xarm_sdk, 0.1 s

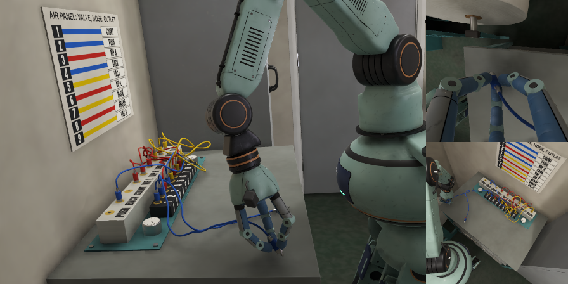R 284 357 892, -25 12 -96, 86 -43 -28, 10, tips 0 -17 145, 9 5 145, -10 5 145. Base. Camera 253 1000 1271, 18 -95 -26, -98 -16 -11
arm.set_servo_cartesian([284.1, 356.6, 891.6, -163.8, 0.2, 63.4])
arm.set_gripper_position(61)
arm.move_thumb(0.0, -17.4, 145.2)
arm.move_index(9.4, 4.7, 145.3)
arm.move_middle(-10.0, 5.1, 145.3)
base.move(0.0, 0.0, 0.0)

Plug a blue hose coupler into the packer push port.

arm.set_servo_cartesian([284.0, 356.6, 910.5, -163.8, 0.3, 63.4])
arm.set_gripper_position(1)
arm.move_thumb(0.0, -8.4, 141.2)
arm.move_index(-3.6, -1.3, 137.3)
arm.move_middle(3.0, -1.9, 137.3)
